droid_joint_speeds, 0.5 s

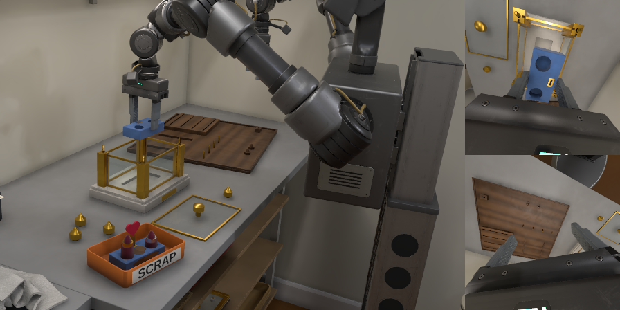R joints 156 41 -119 128 -75 48 143, 366 -286 1082, 0 0 -100, -46 89 0, 110. L joints 129 1 -127 81 -61 43 66, 569 73 987, 1 0 -100, 98 -22 0, 53. Torso joints 604. Base. Camera 41 1338 1423, 21 -91 -35, -96 -25 8

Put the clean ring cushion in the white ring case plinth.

[0.00, 0.00, 0.00, 0.00, 0.00, 0.00, 0.00, 0.00, -0.01, 0.06, 0.01, 0.08, 0.00, -0.06, 0.03, 0.57, 0.000, 0.000, 0.000, -0.002]
